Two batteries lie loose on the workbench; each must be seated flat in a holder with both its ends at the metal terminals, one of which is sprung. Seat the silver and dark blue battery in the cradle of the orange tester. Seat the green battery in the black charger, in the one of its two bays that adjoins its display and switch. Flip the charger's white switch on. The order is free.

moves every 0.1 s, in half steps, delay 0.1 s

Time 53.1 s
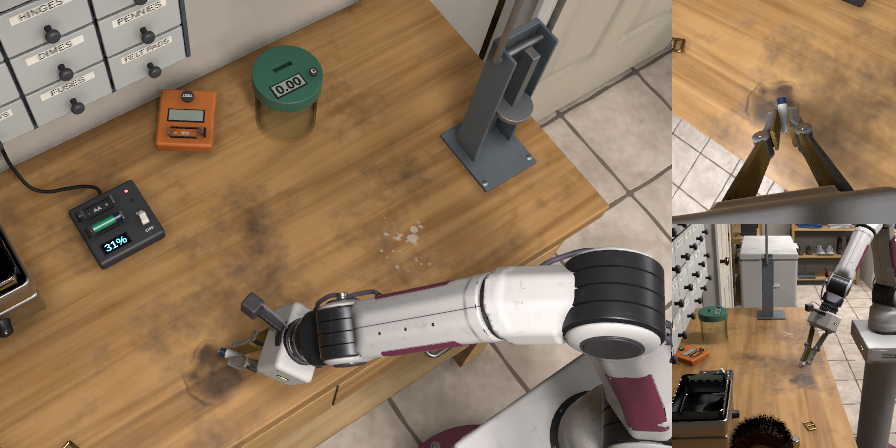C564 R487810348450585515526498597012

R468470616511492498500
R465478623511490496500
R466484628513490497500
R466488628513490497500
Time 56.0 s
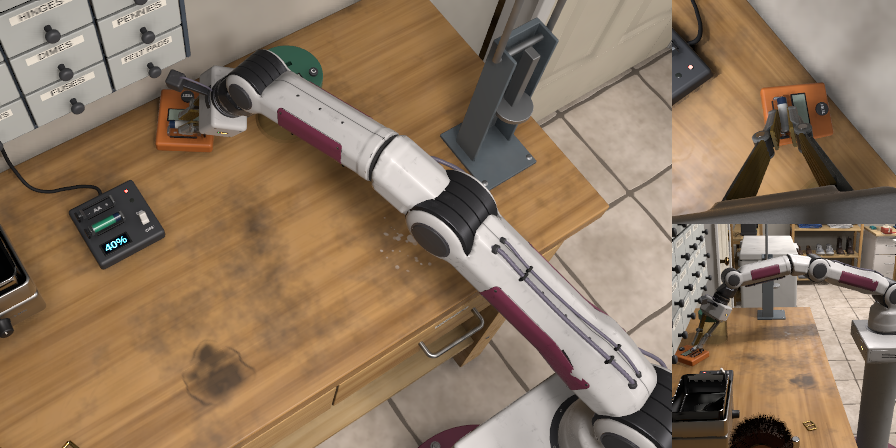C564 R459810450455585528497467594012

R500516500
R500514500
R500510500
hold
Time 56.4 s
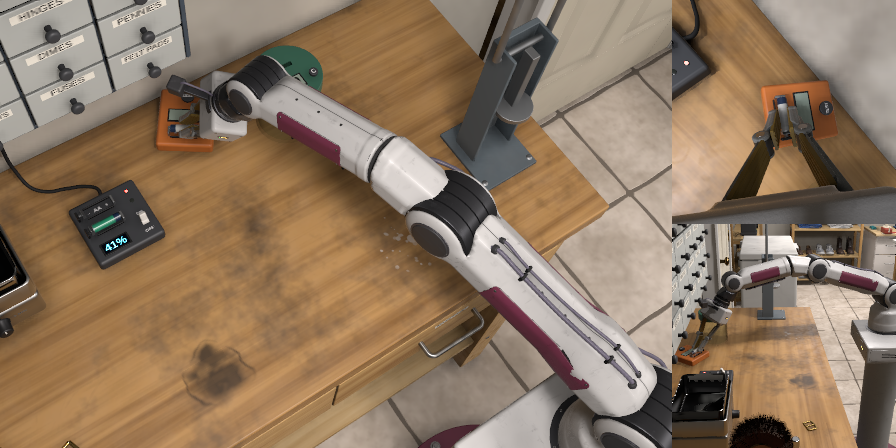C564 R459813451455585528497467594012

hold
R500502500500500500510
R500500500500500500508
R498492498
R499484494
R500476492
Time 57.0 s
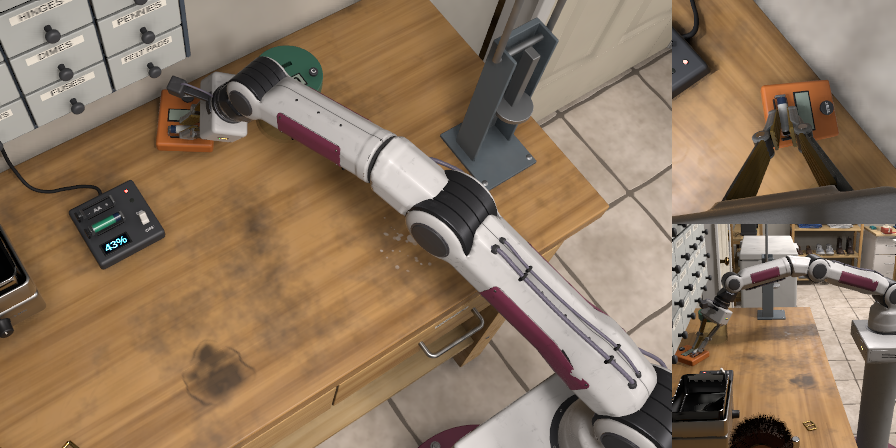C564 R459814450455585528497467594012

R502474492
R501482494
hold
hold
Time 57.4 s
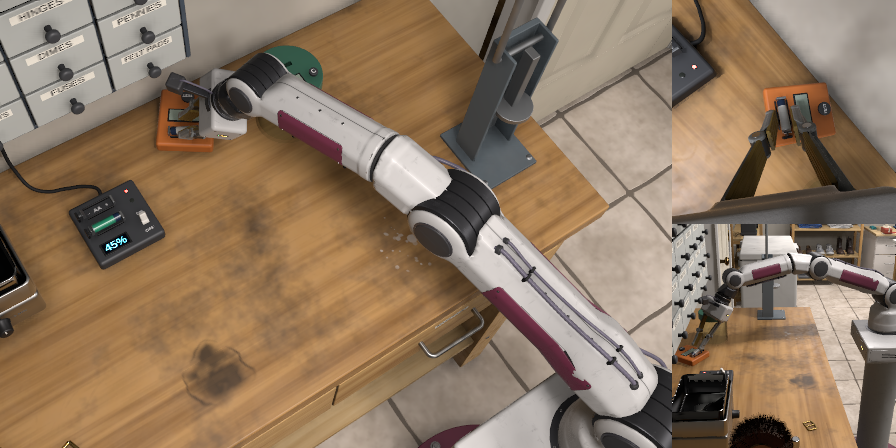C564 R459809449455585528497467594020

R500500500
hold
R498500500498502500480
R495500503493514505500
R489502504488528510500
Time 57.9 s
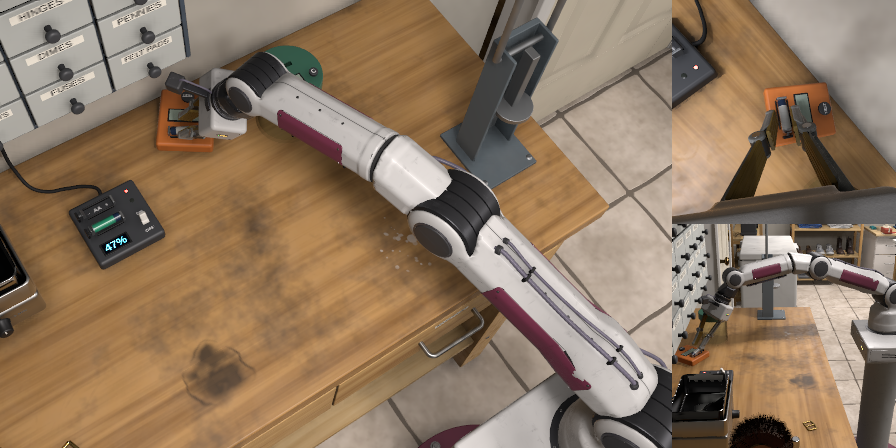C564 R459809449455585528498468595020

R487504505485538513500
R487508505485538513500
R491512506490526510500
R497516505
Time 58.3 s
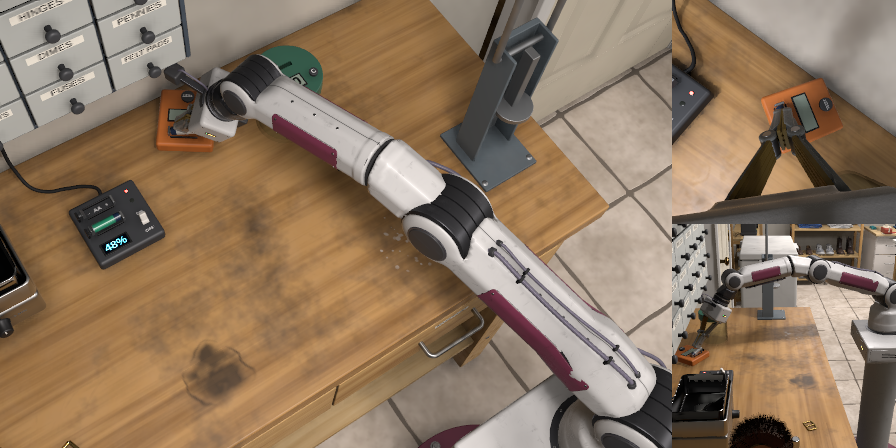C564 R457810450455584530520477595000

R499516506
R501516504500502500500
R500516502
R500516502
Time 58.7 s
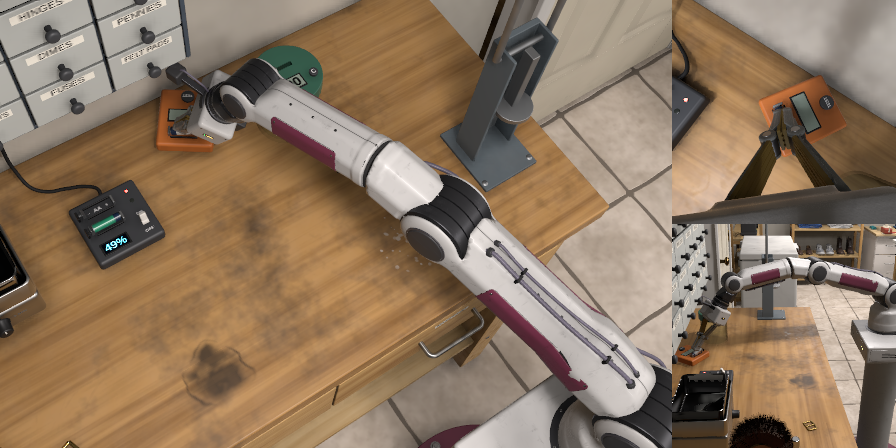C564 R457813451455584531524478595000

hold
R500506500
R500496500
R500486498
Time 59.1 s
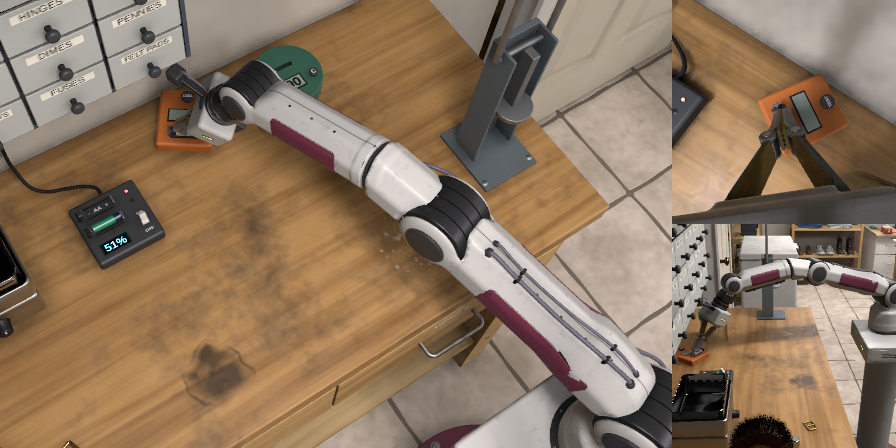C564 R457814451455584531524478595000

R500470498
R500462498
R500470500
hold
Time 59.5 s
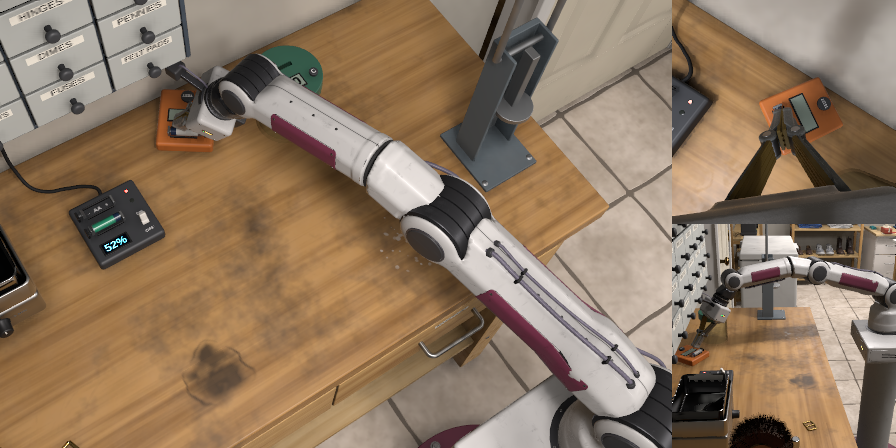C564 R457809451455584531524478595000

hold
hold
R510488492500500500540
R522474482500500500540
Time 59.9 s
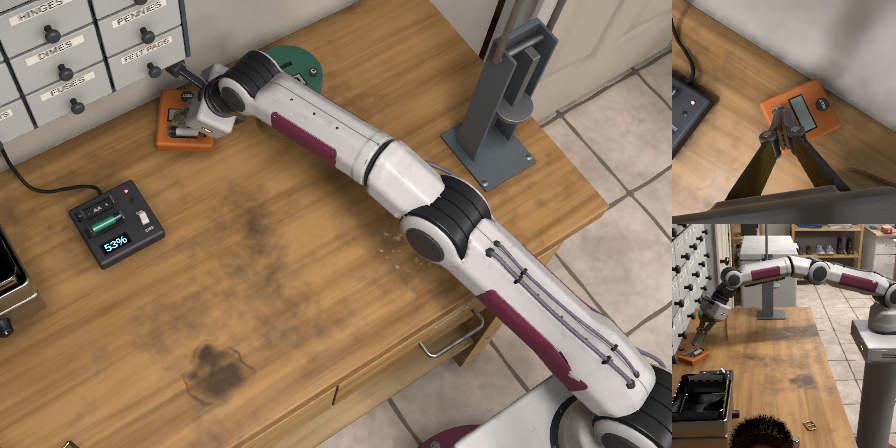C564 R457808451455584531524478595000

R537454471500500500540
R550448463500500500540
R561442453500500500540
R570442449500500500540
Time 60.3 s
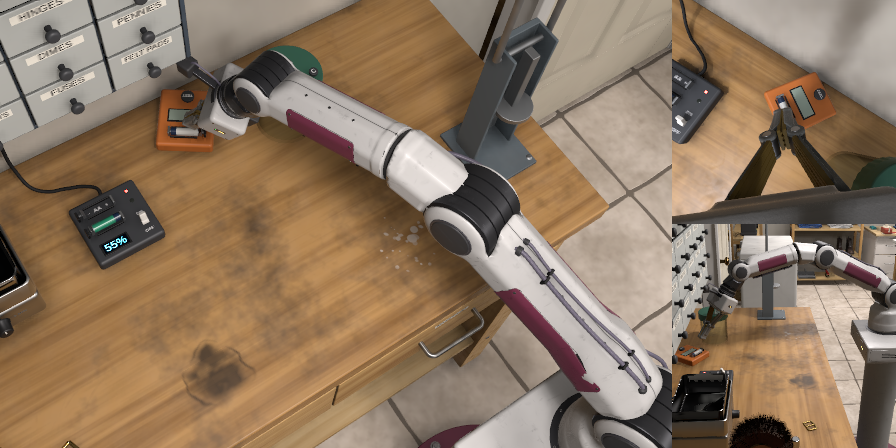C564 R463800445455584531524478595000

R568448448498500498540
R563458454498500498540
R543474468498498498535
hold
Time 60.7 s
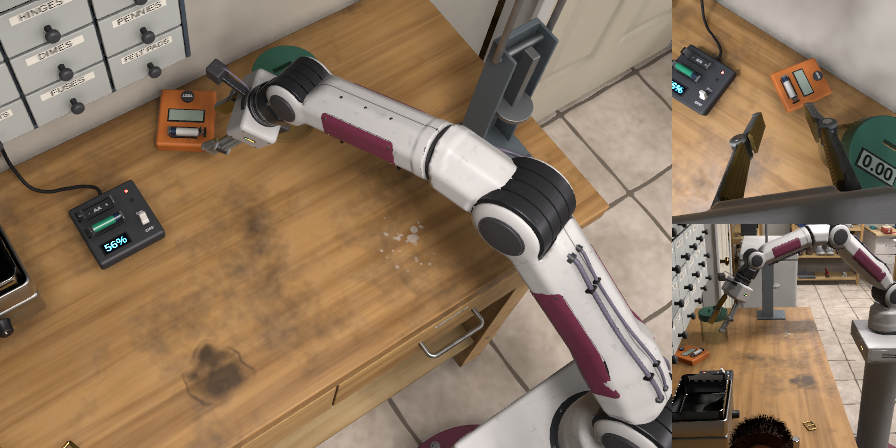C564 R474792437455584531524478594059

hold
hold
hold
hold
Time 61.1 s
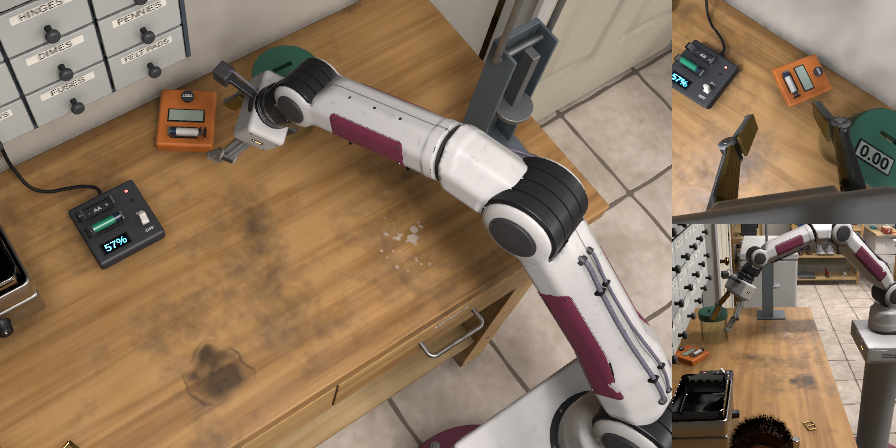C564 R477790435455584530523478595080

hold
hold
hold
hold
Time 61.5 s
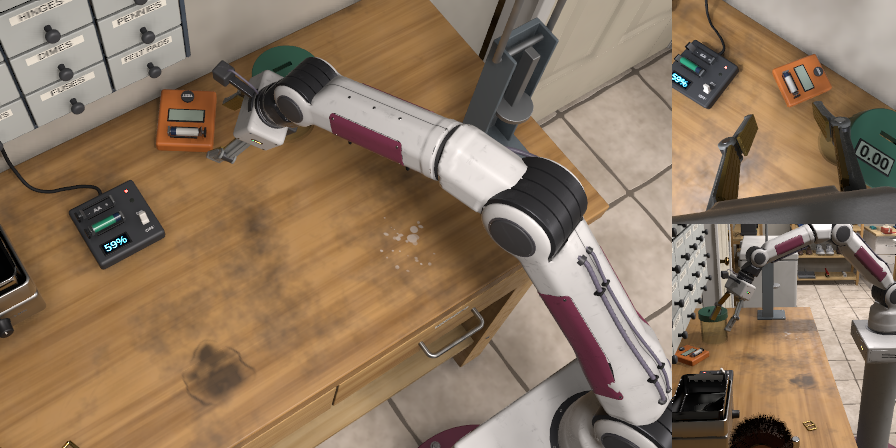C564 R476790435455584530523478595080

hold
hold
hold
hold
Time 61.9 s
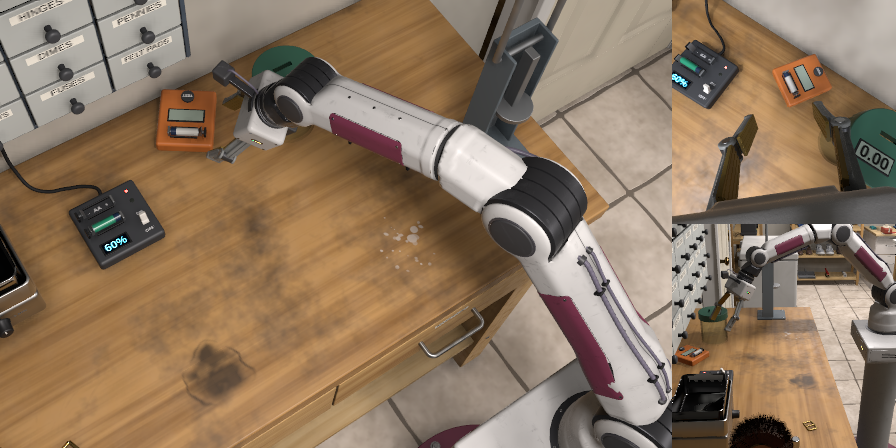C564 R476790435455584530523478595080

done
